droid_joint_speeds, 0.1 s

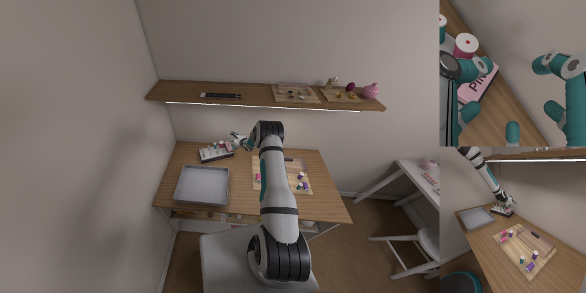R joints 14 67 80 -45 -27 134, 841 -111 980, 81 13 -57, 0 -97 -23, 78, tips 0 -47 147, 44 -15 147, 28 38 147, -28 38 147, -46 -15 146. Torso joints 876. Base. Camera 22 171 1822, 67 -13 -73, -19 -98 0

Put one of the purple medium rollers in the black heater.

[0.20, -0.32, 0.64, 0.58, -0.15, -0.49, 0.56, 0.000, 0.000, 0.000, 0.000, 0.000, 0.000, 0.000, 0.000, 0.000, 0.000, 0.000, 0.000, 0.000, 0.000, 0.000, 0.000, 0.000, 0.000, 0.00]
